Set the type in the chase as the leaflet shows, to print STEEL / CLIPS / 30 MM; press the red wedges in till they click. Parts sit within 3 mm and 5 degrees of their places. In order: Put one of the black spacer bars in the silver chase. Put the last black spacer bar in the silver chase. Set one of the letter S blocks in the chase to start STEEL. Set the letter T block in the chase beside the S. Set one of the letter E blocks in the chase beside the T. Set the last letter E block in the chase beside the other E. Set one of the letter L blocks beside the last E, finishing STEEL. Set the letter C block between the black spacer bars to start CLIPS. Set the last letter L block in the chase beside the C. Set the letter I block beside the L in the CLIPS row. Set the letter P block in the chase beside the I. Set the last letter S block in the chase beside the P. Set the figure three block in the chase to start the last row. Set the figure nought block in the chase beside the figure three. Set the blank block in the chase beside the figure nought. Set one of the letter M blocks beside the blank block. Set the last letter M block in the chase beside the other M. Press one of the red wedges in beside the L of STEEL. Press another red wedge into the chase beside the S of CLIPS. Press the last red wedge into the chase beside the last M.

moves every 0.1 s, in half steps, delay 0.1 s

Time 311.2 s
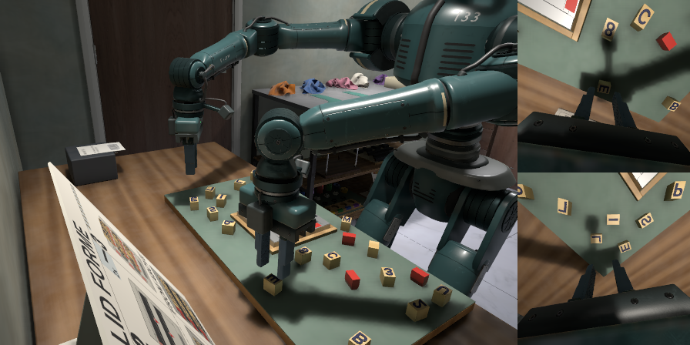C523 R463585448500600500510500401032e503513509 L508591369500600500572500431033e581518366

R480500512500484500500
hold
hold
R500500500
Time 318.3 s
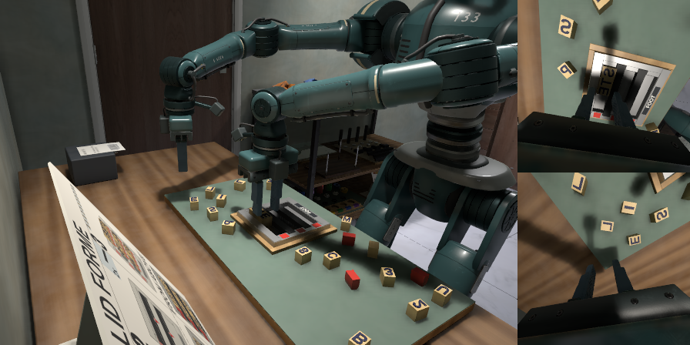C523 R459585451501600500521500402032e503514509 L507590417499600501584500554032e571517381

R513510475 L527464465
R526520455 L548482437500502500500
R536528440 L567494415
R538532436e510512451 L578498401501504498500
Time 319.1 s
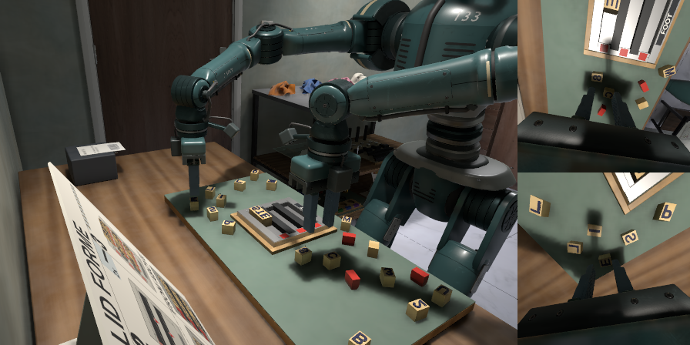C523 R468592435501600501521500402032e505516497 L531584386499600501586500551032e593508354

R501500498 L580500402
L570500413498504499500
L552500435
L531500462
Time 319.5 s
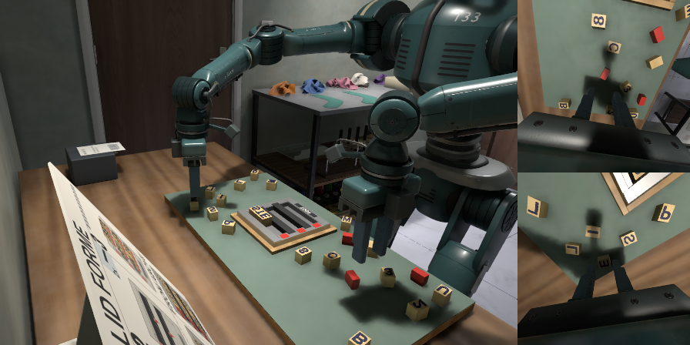C523 R469593434500600500521500402032e505517497 L546584367499600501587501549032e613507344

L514500482
hold
hold
hold
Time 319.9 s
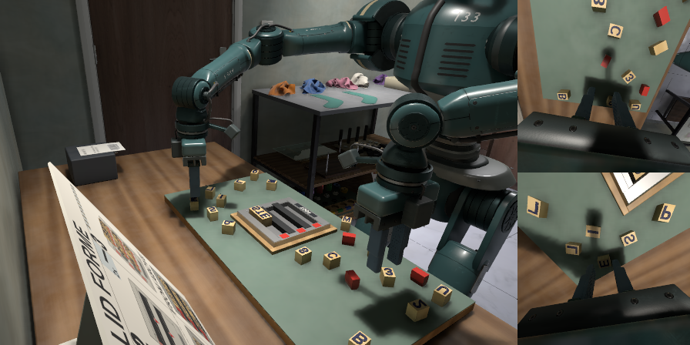C523 R469593434501600500521500402032e505517497 L549584363499600500587500549032e619507342

R500506500
R500512500500498500500
R500520500
R500524500
R500522500
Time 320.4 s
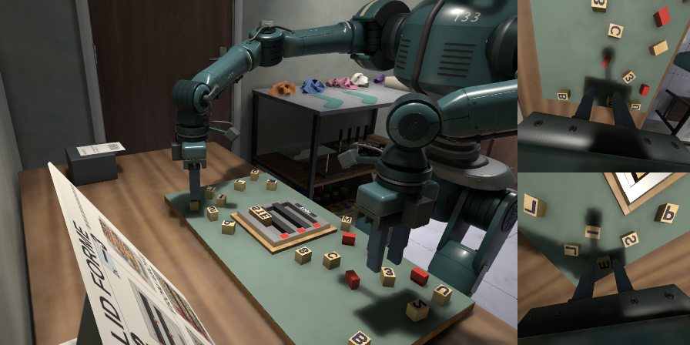C523 R469595434501600500522500402032e505518496 L549584363499600500587500549032e619507342

R500516500
R500508500
R500504500
hold
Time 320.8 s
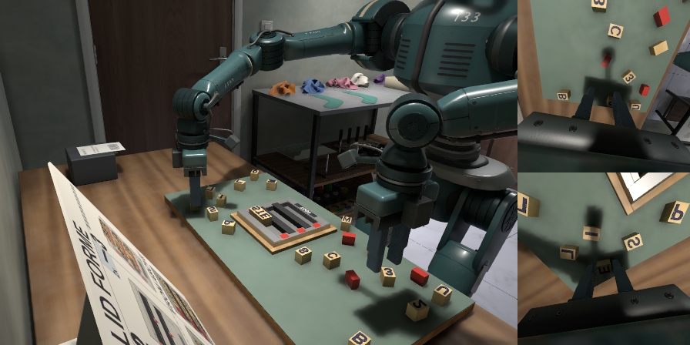C523 R469598434501600500522500402032e506520495 L549584363499600500587500549032e619507342

R500500500500498500482
hold
hold
hold
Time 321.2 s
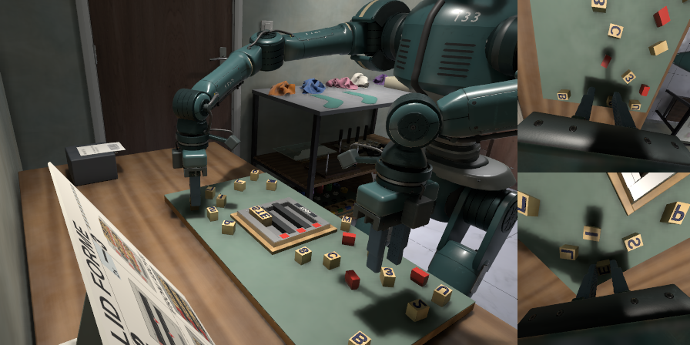C523 R469599434501600500523500403023e506520495 L549584363499600500587500549032e619507342

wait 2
R500494500
R500486500
R500468500
R503456499500502500500
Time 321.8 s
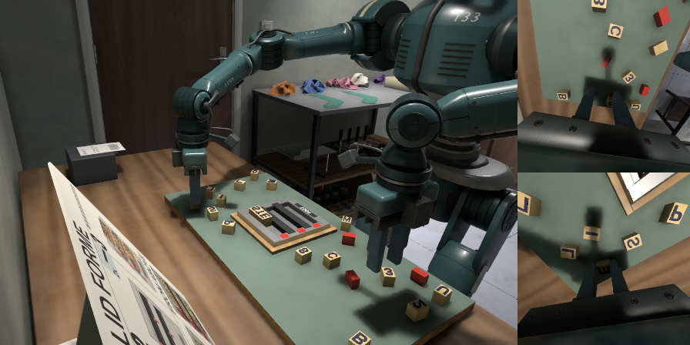C523 R469597434500600500523500403023e506520496 L549584363499600500587500549032e619507342

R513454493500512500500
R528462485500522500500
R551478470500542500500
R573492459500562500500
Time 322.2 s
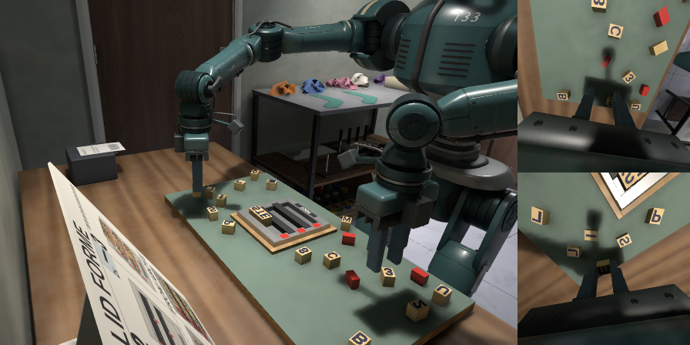C523 R471589433500600500515500401023e505515498 L549584363499600500587500549032e619507342

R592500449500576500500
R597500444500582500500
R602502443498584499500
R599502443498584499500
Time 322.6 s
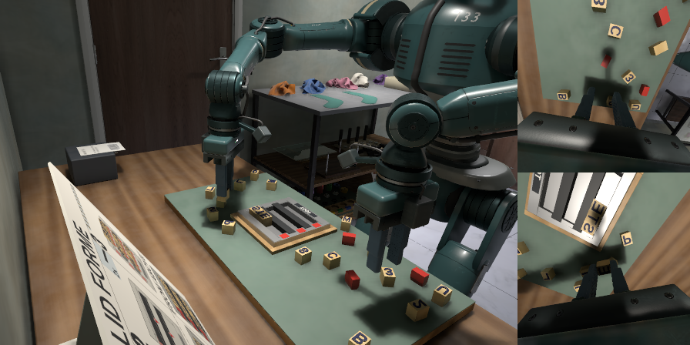C523 R489588423500600500466500406024e506512494 L549584363499600500587500549032e619507342

R589506450500576500500
R576508458500566500500
R551512472500544500500
R526510484498524499500
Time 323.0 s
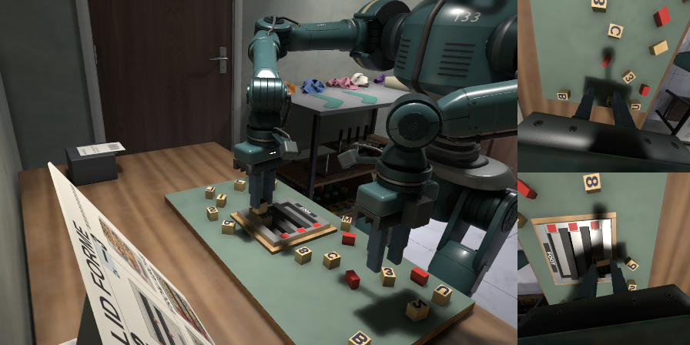C523 R507589413500600500422500437023e509512485 L549584363499600500587500549032e619507342

R509508496
R503504499
R500502500500500500500
hold
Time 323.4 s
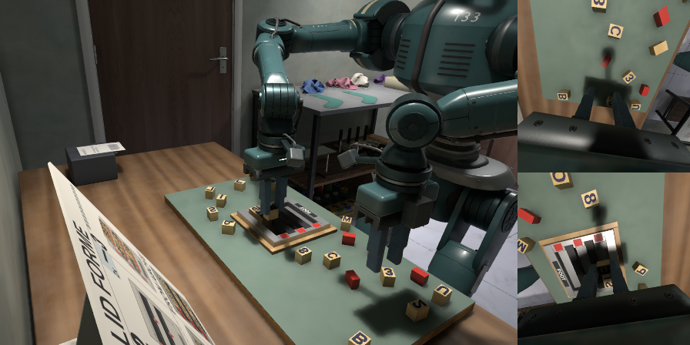C523 R511590411500600500416500446023e509513484 L549584363499600500587500549032e619507342

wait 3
R498504499
R497508501
R499514502
R500516500
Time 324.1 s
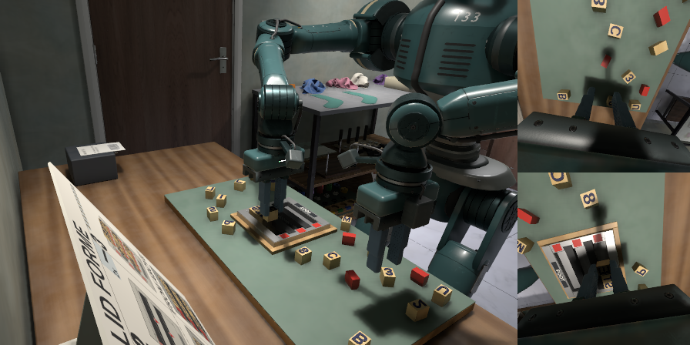C523 R511591411500600500416500446023e510514483 L549584363499600500587500549032e619507342

R500516500
R500514500
R500512500
R499512502
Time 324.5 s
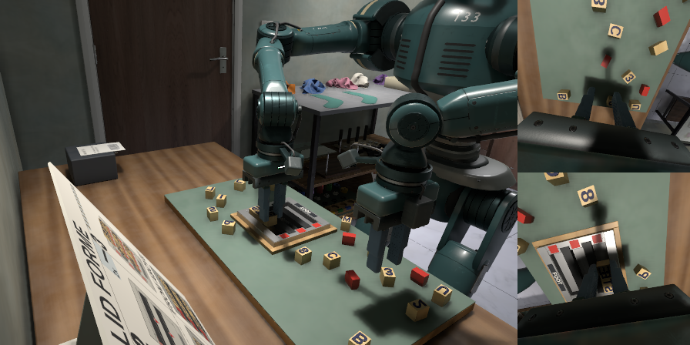C523 R511594411500600500416500446023e510516483 L549584363499600500587500549032e619507342

R499512502
R499510502
R499506502
R500506500
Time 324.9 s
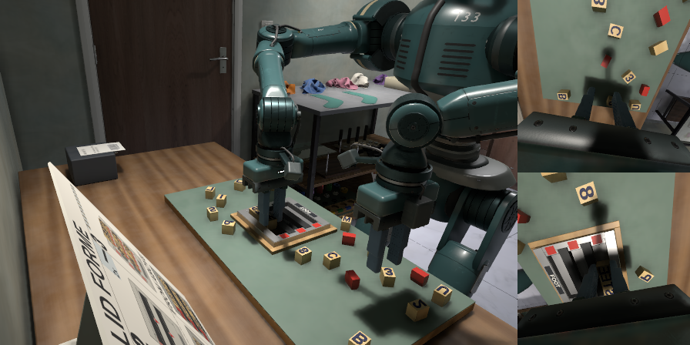C523 R511596411501600500416500445023e510517483 L549584363499600500587500549032e619507342

hold
hold
hold
R499500502500500500510
R499500502500500500509
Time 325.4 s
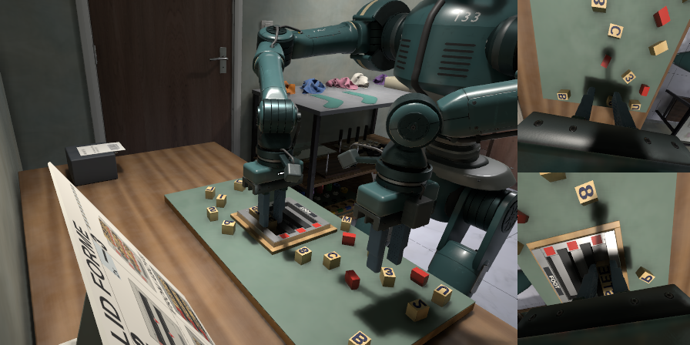C523 R511597411501600500416500446023e510517483 L549584363499600500587500549032e619507342

hold
R501500498
R501496498
R501490498e500486496
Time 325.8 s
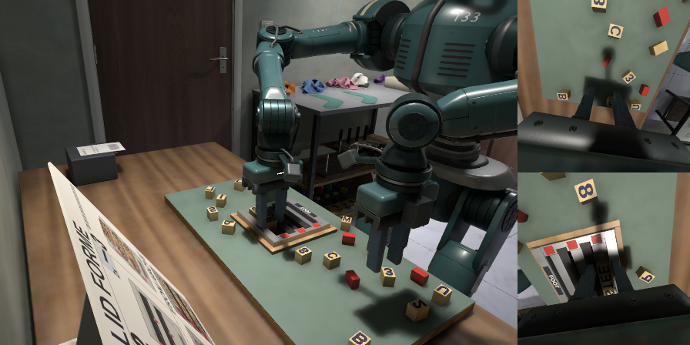C523 R511597412501600500416500446032e510517483 L549584363499600500587500549032e619507342

R500478500500502500500e497480501
R499466502
R492466507500512500500
R482476518500530500500
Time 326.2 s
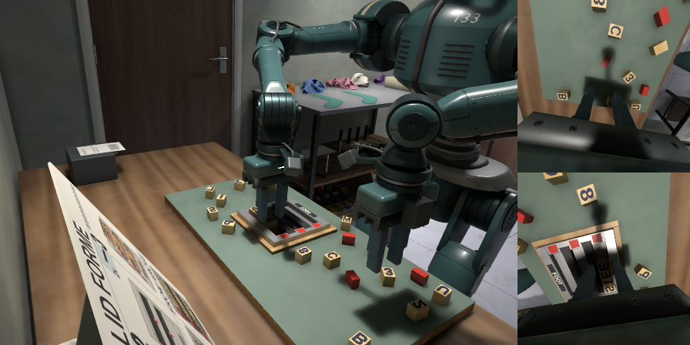C523 R511593412500600500416500446032e510514483 L549584363499600500587500549032e619508342

R470490532501556498500
R459498544501578498500
R450500553500592500500
R448500556500598500500
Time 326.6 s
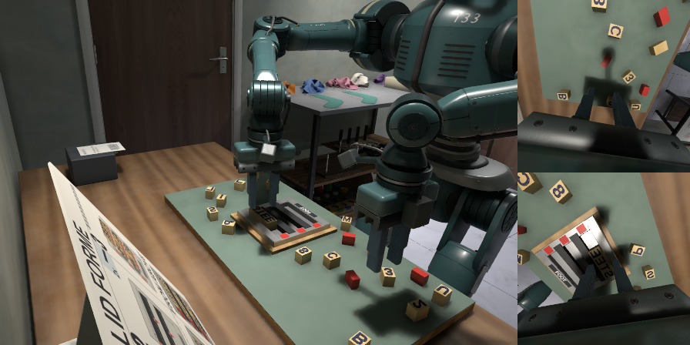C523 R505590417501600500402501480032e507512489 L549584363499600500587500549032e619508342

R445500557500600500500
R445500557500600500500
R445500557500600500500e490488549
R448502556500600500500
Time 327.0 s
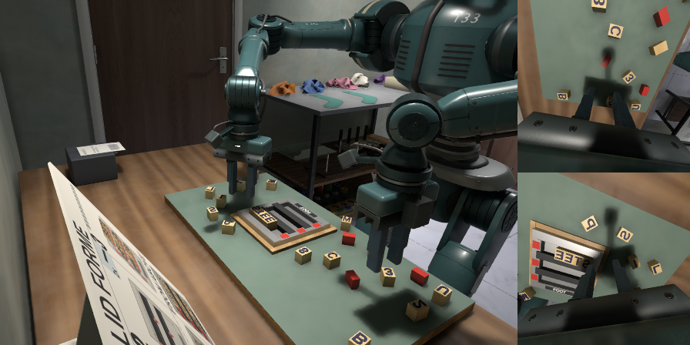C523 R494590429501600499413501548032e504511500 L549584363499600500587500549032e619508342

R448504556500600500500
R447508558500600500500
R449510555500594500500
R455510547500584500500 L500500500
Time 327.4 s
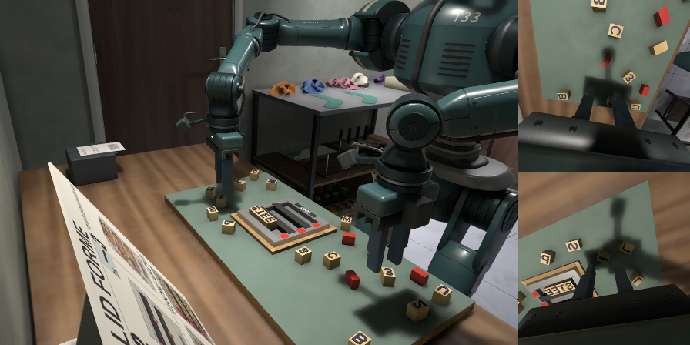C523 R483591441500600499466501594032e503510509 L549584363499600500587500549032e619507342

R466508534500564500500
R480506521502538501500
R490504511502518501500
hold
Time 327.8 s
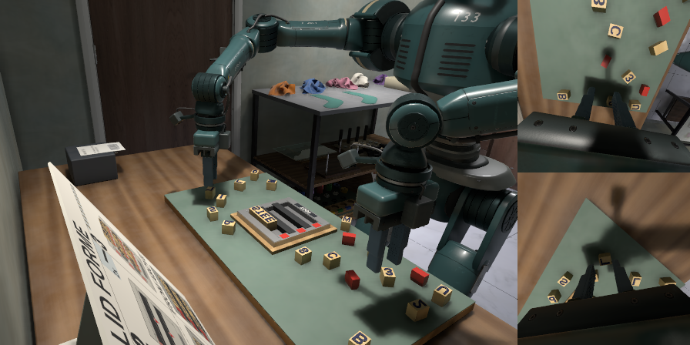C523 R475592448500600499512501599032e502511514 L549584363499600500587500549032e619508342

hold
hold
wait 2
R500506500
R500512500
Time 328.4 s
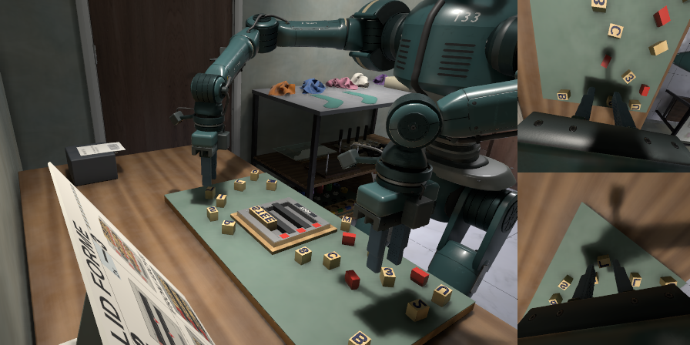C523 R475593449500600500515500599032e502511514 L549584363499600500587500549032e619508342

R500520500
R498524499
R498522499
R500516500
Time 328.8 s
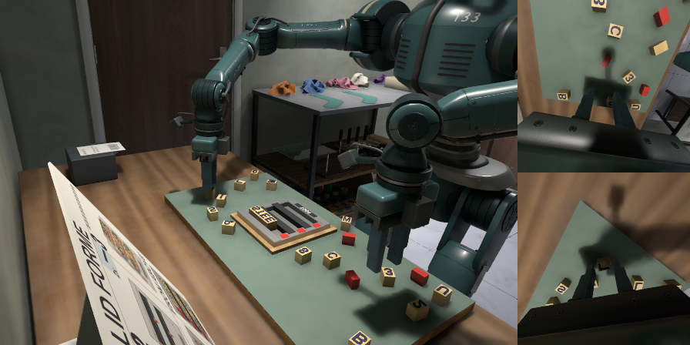C523 R475596449500600500515500599032e502513513 L549584363499600500587500549032e619508342

hold
R500504500
hold
R500500500500500500482
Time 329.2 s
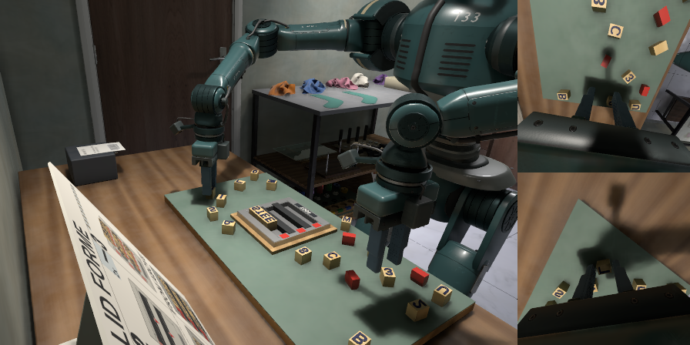C523 R475598449500600500515500599032e502514513 L549584363499600500587500549032e619507342

hold
hold
hold
hold
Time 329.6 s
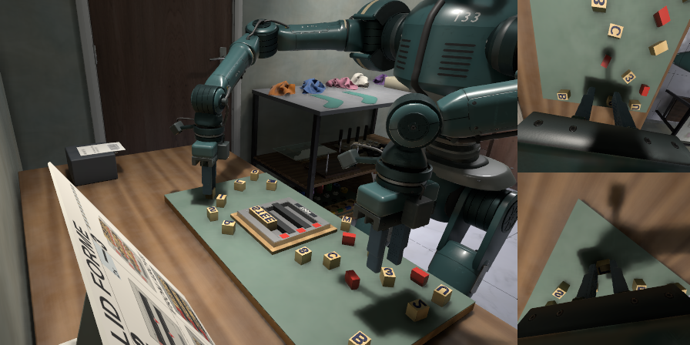C523 R475599449500600500515500599023e502514513 L549584363499600500587500549032e619507342

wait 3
R500494500
R500486500
R500468500
R501456498500498500500
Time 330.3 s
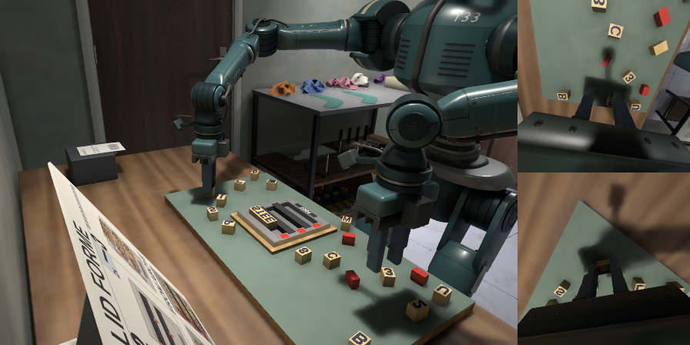C523 R475597449500600500515500599023e502513513 L549584363499600500587500549032e619508342

R506454492500488500500
R515464485500476500500
R526480471501454498500e502484483
R538492457501432498500
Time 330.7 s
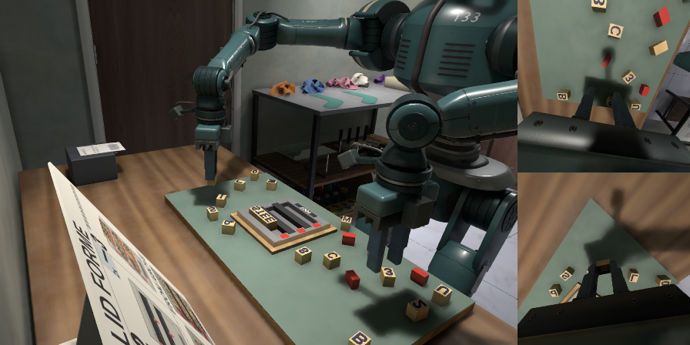C523 R477588447500600499503501600023e502509514 L549584363499600500587500549032e619508342

R548498446500418500500
R552502444500414500500
R552500444500412500500
R553500442500410500500
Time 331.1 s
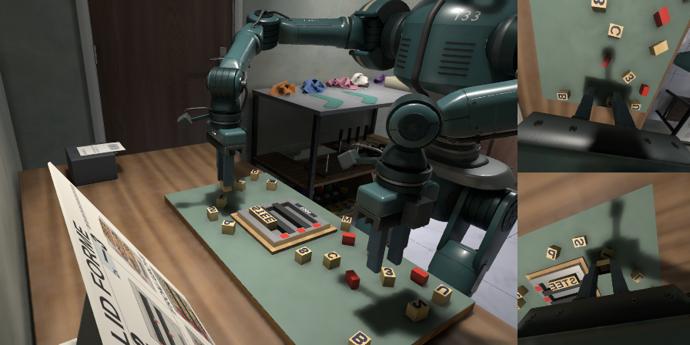C523 R487588436500600500447500585023e503509507 L549584363499600500587500549032e619507343

R553500442500410500500
R552500444500410500500
R552500444500410500500
R552500444500410500500
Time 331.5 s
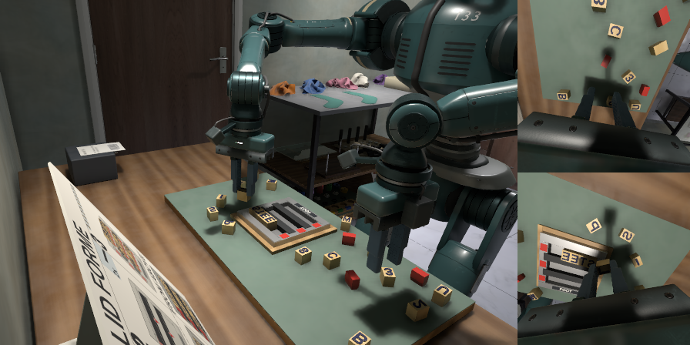C523 R498588424500600500407500536023e505510497 L549584363499600500587500549032e618507342

R553502442500408500500
R552502444500410500500
R546506450500420500500
R540508458500432500500
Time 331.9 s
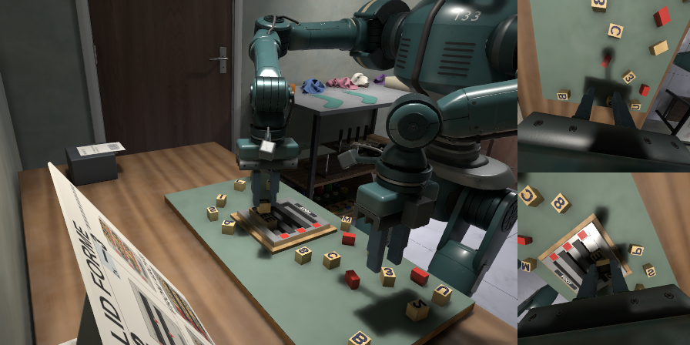C523 R508588412500600500404500472023e508512486 L549584363499600500587500549032e619507343

R526510471500454500500
R515510483500474500500
hold
R500504500
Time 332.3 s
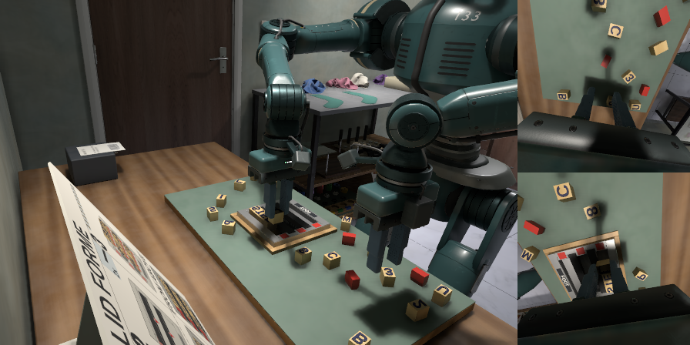C523 R513590407500600500416500446023e511514480 L549584363499600500587500549032e619507343

hold
hold
R500500500
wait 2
R500504500499498497500
R500508500
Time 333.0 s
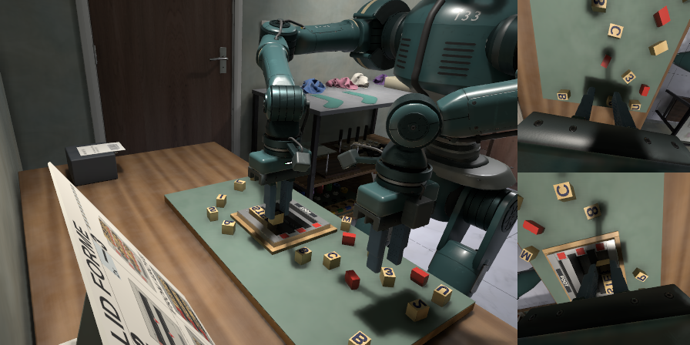C523 R513590407500600500416500446023e512514479 L549584363499600500587500549032e619507342

R499514502498500499500
R499516502
R499516502
R500514500
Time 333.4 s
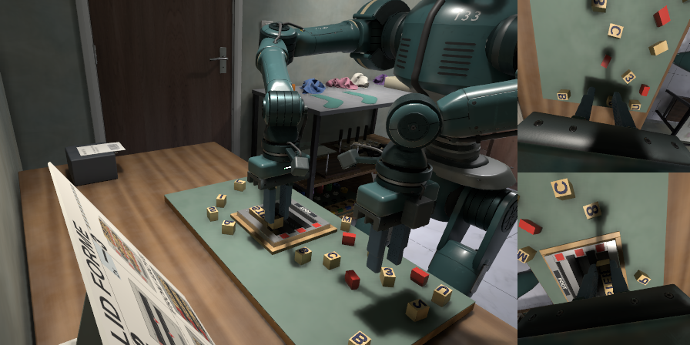C523 R513593408501600499416501446023e511516480 L549584363499600500587500549032e619507342

R500512500
R499512502
R499510502
R499510502
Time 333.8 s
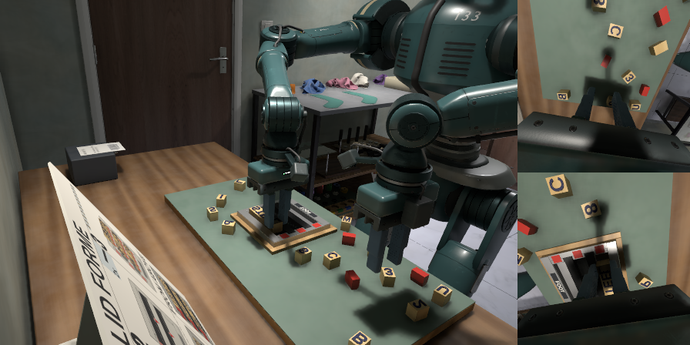C523 R513596408501600499416501446023e512517480 L549584363499600500587500549032e619507342

R500508500
hold
hold
hold
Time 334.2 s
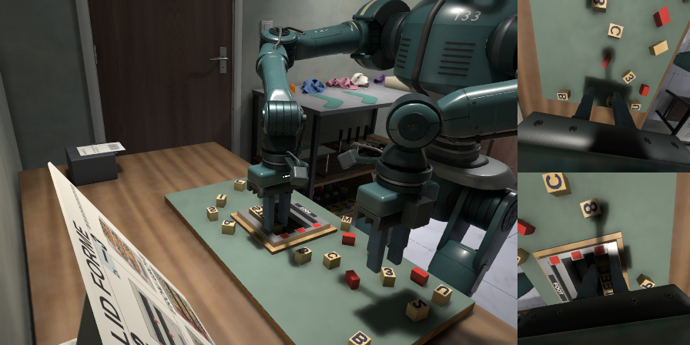C523 R513597408501600499416501446023e512518480 L549584363499600500587500549032e619507342

R500500500500500500510
R500500500500500500509
hold
hold
R500498500
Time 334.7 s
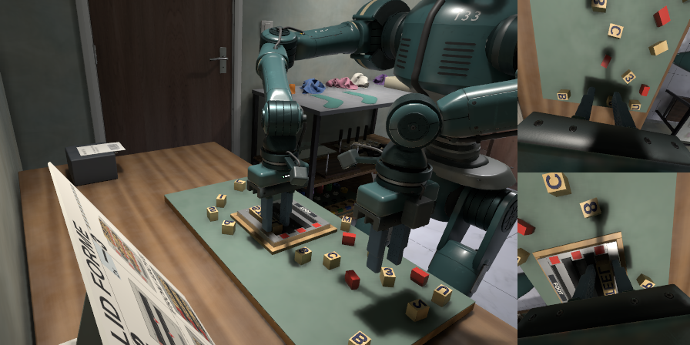C523 R513597408501600499416501446032e512518480 L549584363499600500587500549032e619507342

R500492500
R500478500
R500460500
R500442500e494464503
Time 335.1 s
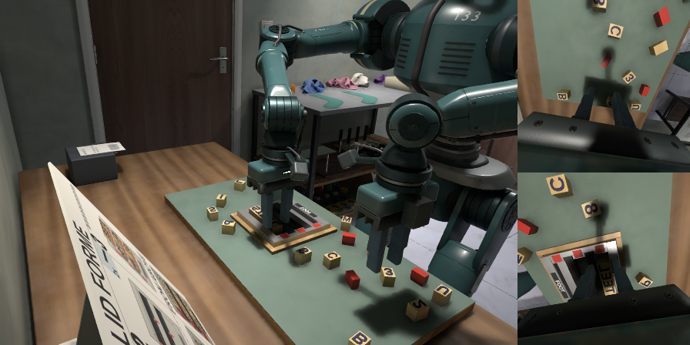C523 R513594408501600499416500446032e512517480 L549584363499600500587500549032e619507342

R499428502500498500500e493452510
R494428515500490500500 L498502504
R485436533500478500500 L494504512
R473458560501460498500 L481512533
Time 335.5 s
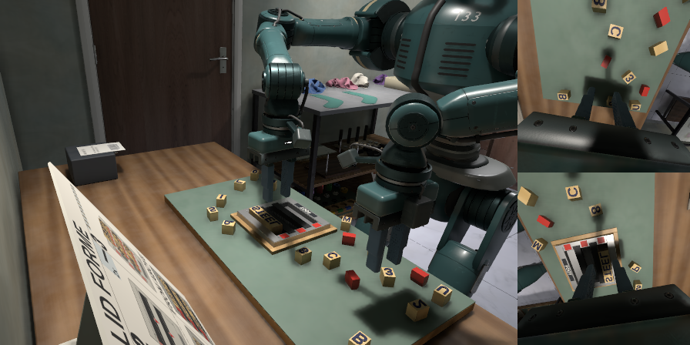C523 R512580410501600499419500442032e510508483 L549584364499600500587500549032e618507343

R463476584501442498500 L461520561
R455492603500432500500 L450528582e423512527
R452498610502428501500 L446530591e418514536
R453500613502426501500 L454524575e436512532
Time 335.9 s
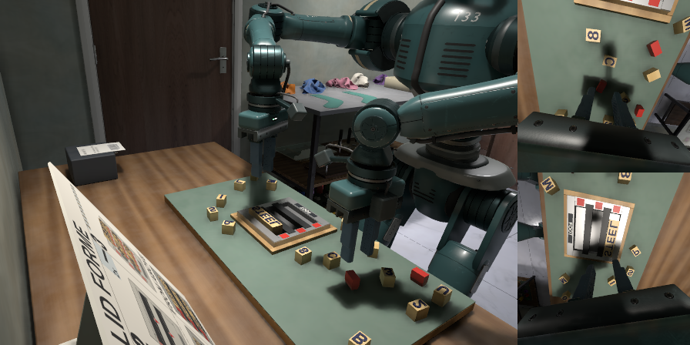C523 R504576428501600499449500414032e504505499 L541589377500600500587500549032e608509346

R454500611502424501500 L471516548e456510524
R454502611502424501500 L489508521
R452500610503426499500 L496502507
R452500610503426499500
